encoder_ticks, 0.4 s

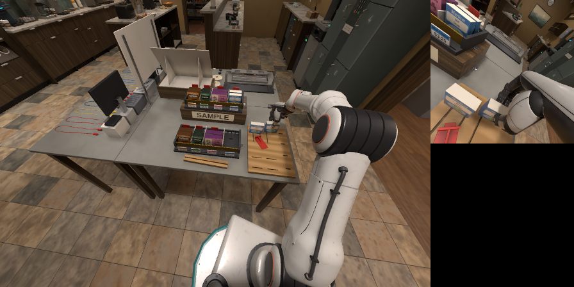R joints -7 35 84 5 29 -25, 793 132 79, -1 0 -100, 96 27 0, 22, tips 21 44 176, 34 86 178, 10 88 178, -14 58 84, -30 58 76. Torso joints 447. Base. Camera 12 188 712, 58 26 -77, 41 -91 0
1969,2451,3000,2107,2376,1760,22,21,44,176,34,86,178,10,88,178,-14,58,84,-30,58,76,447,0,0,2048

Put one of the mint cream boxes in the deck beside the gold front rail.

1969,2427,2982,2077,2424,1765,8,23,64,170,32,75,175,9,79,174,-14,60,80,-30,59,73,447,0,0,2048
